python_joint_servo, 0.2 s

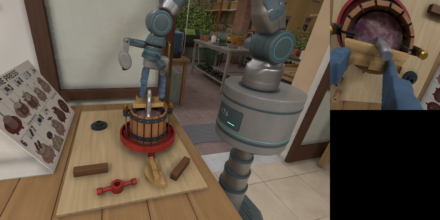R joints 5 28 116 -1 26 94, 548 -44 206, 16 -2 -99, 98 -13 16, 55. Torso joints 289. Base. Camera 730 583 466, -35 -82 -44, -93 36 7
arm.servo_j([0.081, 0.490, 2.028, -0.016, 0.460, 1.632])
arm.gripper.move(0.055)
torso.move(0.289)
base.move(0.000, 0.000, 0.000)

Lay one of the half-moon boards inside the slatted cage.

arm.servo_j([0.081, 0.512, 2.031, -0.017, 0.435, 1.632])
arm.gripper.move(0.048)
